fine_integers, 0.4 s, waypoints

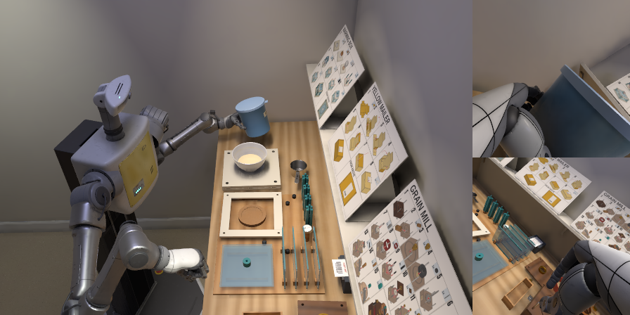R 524 -380 353, 13 10 -99, 81 57 17, 6, tips 16 35 134, 17 67 135, 7 47 80, -11 44 71. L 322 709 139, 96 -27 9, -27 -96 0, 104, tips 9 12 131, 25 -123 127, 6 -122 130, -11 -119 128. Base. Camera 967 -1066 1432, -30 72 -63, 94 34 -6
52444,-37990,35312,14121,27128,2268,564,1597,3490,13421,1655,6665,13549,659,4684,7984,-1059,4358,7088,32221,70865,13949,19783,-2660,21553,10370,858,1239,13078,2501,-12301,12695,629,-12206,13027,-1137,-11937,12814,0,0,0

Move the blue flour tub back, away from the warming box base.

52497,-37953,35298,14121,27129,2250,628,1570,3481,13421,1633,6597,13513,651,4677,7984,-1061,4357,7097,39498,73303,14798,19581,-2936,21380,10370,458,-1762,13278,2394,-10799,13141,628,-10824,13258,-1045,-11121,12993,-1,0,2
